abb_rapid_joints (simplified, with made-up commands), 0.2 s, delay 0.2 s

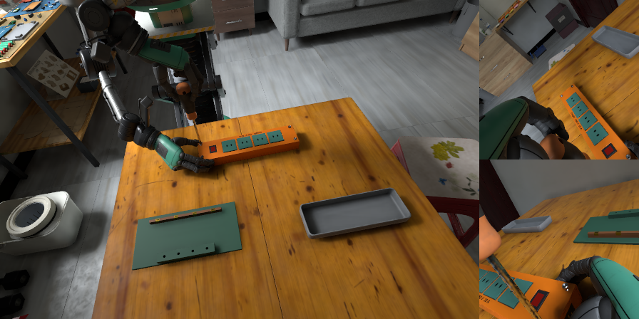R joints 14 13 -26 86 69 -42 3, 467 48 705, -20 81 -55, 97 24 0, 68, tips 15 7 124, 23 91 125, 6 89 125, -10 43 56, -22 42 51. L joints 111 8 -111 91 95 -109 165, 447 42 897, -2 3 -100, -5 -100 -3, 24, tips 14 -27 124, 23 -65 125, 6 -67 126, -10 -43 56, -21 -38 54. Torso joints 219. Base. Camera 961 143 1237, -64 0 -77, 13 99 -10
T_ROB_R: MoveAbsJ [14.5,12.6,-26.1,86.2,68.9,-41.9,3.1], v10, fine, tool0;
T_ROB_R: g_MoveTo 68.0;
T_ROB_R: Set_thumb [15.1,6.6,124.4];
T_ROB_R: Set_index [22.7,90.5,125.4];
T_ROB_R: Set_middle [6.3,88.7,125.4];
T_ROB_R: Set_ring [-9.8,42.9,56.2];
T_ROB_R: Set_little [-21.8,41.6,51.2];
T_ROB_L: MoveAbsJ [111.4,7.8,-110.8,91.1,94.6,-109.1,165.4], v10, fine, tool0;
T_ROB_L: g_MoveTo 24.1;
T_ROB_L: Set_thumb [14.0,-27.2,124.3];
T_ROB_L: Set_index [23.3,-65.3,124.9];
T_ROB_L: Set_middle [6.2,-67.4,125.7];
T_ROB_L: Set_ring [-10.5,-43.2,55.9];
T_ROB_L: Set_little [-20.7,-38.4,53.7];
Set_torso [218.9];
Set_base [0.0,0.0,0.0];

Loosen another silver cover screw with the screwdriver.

T_ROB_R: MoveAbsJ [14.6,12.6,-26.2,86.2,68.8,-42.0,3.5], v10, fine, tool0;
T_ROB_R: g_MoveTo 53.5;
T_ROB_R: Set_thumb [17.7,36.3,121.0];
T_ROB_R: Set_index [22.0,73.7,125.3];
T_ROB_R: Set_middle [5.9,72.7,123.0];
T_ROB_R: Set_ring [-10.1,42.4,56.0];
T_ROB_R: Set_little [-21.3,41.1,51.5];
T_ROB_L: MoveAbsJ [119.1,2.9,-119.9,85.3,110.5,-103.8,170.4], v200, fine, tool0;
T_ROB_L: g_MoveTo 9.4;
T_ROB_L: Set_thumb [16.9,-54.4,115.1];
T_ROB_L: Set_index [21.6,-53.6,120.9];
T_ROB_L: Set_middle [5.7,-52.2,119.9];
T_ROB_L: Set_ring [-10.6,-43.4,55.5];
T_ROB_L: Set_little [-19.8,-38.4,54.0];
Set_base [-0.1,-0.1,0.0];
